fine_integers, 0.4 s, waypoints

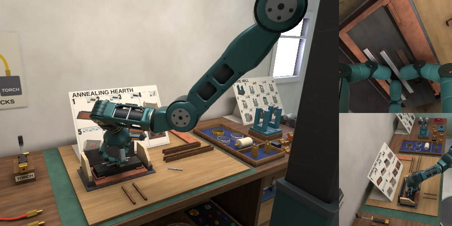R 485 256 857, 13 -1 -99, -50 87 -7, 15, tips 0 -16 136, 14 8 136, -13 8 136. Base. Camera -322 524 1320, 82 -49 -30, -51 -86 3
48469,25618,85696,-7826,29193,-654,1545,0,-1632,13572,1429,825,13632,-1321,763,13557,0,0,0

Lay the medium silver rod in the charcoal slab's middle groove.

48492,25508,86551,-7834,29208,-666,2232,0,-1919,13653,1595,948,13689,-1761,1001,13775,-20,0,-2
